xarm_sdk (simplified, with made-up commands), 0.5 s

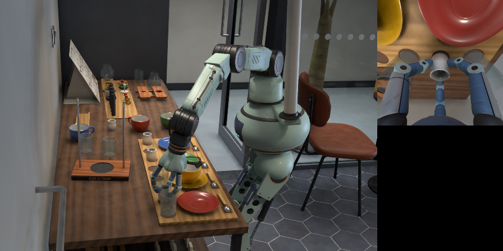R 430 556 57, 21 1 -98, 38 92 9, 33, tips 0 -25 146, 21 12 146, -22 13 146. Base. Camera 499 1905 834, -9 -92 -37, -100 8 5
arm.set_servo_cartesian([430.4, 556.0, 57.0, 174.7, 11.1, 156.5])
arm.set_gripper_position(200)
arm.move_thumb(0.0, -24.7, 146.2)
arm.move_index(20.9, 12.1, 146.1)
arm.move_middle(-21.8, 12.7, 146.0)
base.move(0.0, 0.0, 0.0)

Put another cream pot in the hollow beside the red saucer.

arm.set_servo_cartesian([431.1, 556.6, 47.1, 174.7, 11.1, 156.5])
arm.set_gripper_position(111)
arm.move_thumb(0.0, -13.1, 141.4)
arm.move_index(6.3, 3.3, 138.8)
arm.move_middle(-7.8, 2.7, 139.0)
base.move(0.0, 0.2, 0.0)
